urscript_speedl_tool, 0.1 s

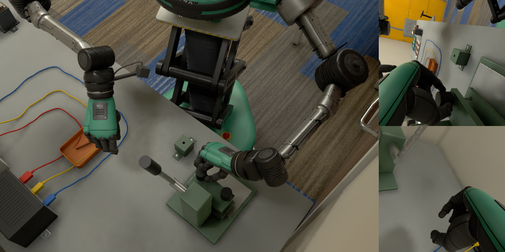R -216 802 406, 0 100 -7, 0 -7 -100, 14, tips 15 27 124, 15 67 125, 6 44 74, -9 40 66, -21 39 59. L 3 852 345, -49 85 -20, 50 9 -86, 11, tips 16 -29 124, 16 -65 125, 7 -45 63, -10 -43 57, -22 -42 51. Base. Camera 958, -4 87 49, 100 4 0

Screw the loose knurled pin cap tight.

speedl(in_tool([0.000, 0.000, 0.000, 0.00, 0.00, 0.00]), a=5) # right
rq_move(219) # right
set_thumb([0.000, 0.000, 0.000]) # right
set_index([0.000, 0.000, 0.000]) # right
set_middle([0.000, 0.000, 0.000]) # right
set_ring([0.000, 0.000, 0.000]) # right
set_little([0.000, 0.000, 0.000]) # right
speedl(in_tool([0.003, 0.013, 0.000, 0.77, 0.16, 1.23]), a=5) # left
rq_move(255) # left
set_thumb([0.000, 0.000, 0.000]) # left
set_index([0.000, 0.000, 0.000]) # left
set_middle([0.000, 0.000, 0.000]) # left
set_ring([0.000, 0.000, 0.000]) # left
set_little([0.000, 0.000, 0.000]) # left
set_base([0.000, 0.000, 0.00])
